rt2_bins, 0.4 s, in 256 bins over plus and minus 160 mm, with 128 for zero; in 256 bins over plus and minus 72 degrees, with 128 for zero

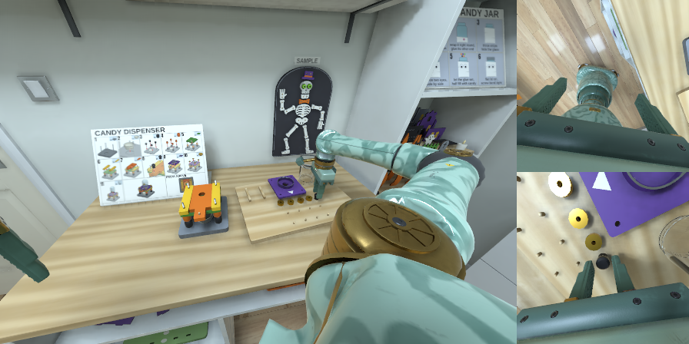R 213 -660 49, -2 1 -100, 54 -84 -1, 29. L 412 18 285, 0 0 -100, 0 -100 0, 110. Base. Head -60 32. Camera 144 -78 478, 43 -73 -53, -86 -51 0

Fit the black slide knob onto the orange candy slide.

0 128 128 121 128 128 128 187 128 128 128 128 128 128 0 128 128 128 128 128
